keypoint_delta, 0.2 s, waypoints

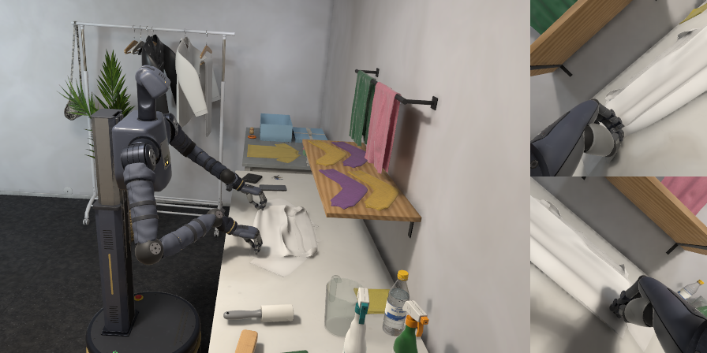R 17 918 1608, 35 94 4, 93 -35 10, 0, tips 14 52 123, 23 52 126, 4 48 125, -13 47 122, -28 49 109. L 29 919 2010, 35 94 -4, -93 35 9, 0, tips 16 -49 119, 21 -61 126, 3 -57 125, -13 -53 122, -28 -53 109. Base. Camera 1042, 2 35 94, 100 -6 0

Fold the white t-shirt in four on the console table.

R501504500498499500498500500t508539473i494471484m501487493r500500500l500500500 L500502500499501500499501500t506472481i499529487m502513494r500501500l500499500 B499500500
